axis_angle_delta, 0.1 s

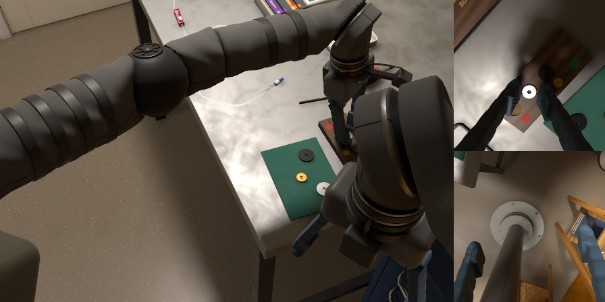R 400 -115 276, 0 0 -100, 19 -98 0, 124. L 730 132 30, 3 -16 -99, -98 -17 0, 22. Camera 140 -214 847, 38 46 -80, 75 -67 -3

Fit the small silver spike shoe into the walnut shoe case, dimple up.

left position: 0.0 0.0 3.0
